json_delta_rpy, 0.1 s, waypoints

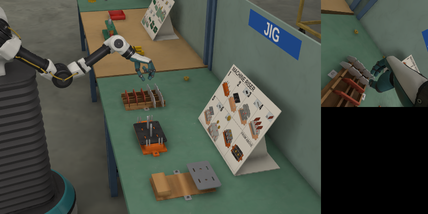R 653 -280 128, 8 -29 -95, 98 -13 12, 15, tips 15 32 124, 23 62 125, 6 62 125, -10 40 66, -21 39 59. Base. Camera -19 -1881 960, 37 79 -50, 91 -42 1

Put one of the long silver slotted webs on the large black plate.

{"arm": {"position": {"x": 12.9, "y": -4.8, "z": -14.9}, "rotation": {"roll": -0.4, "pitch": 0.2, "yaw": -0.4}, "grip": 0.18, "thumb": {"thumb_x": -0.3, "thumb_y": -1.5, "thumb_z": 0.4}, "index": {"index_x": -0.2, "index_y": 1.1, "index_z": 0.3}, "middle": {"middle_x": 0.0, "middle_y": 0.9, "middle_z": 0.4}, "ring": {"ring_x": -0.1, "ring_y": 0.1, "ring_z": 0.8}, "little": {"little_x": 0.3, "little_y": 0.0, "little_z": 0.4}}, "base": {"forward": -0.1, "left": 0.7, "turn_left": 0.0}}
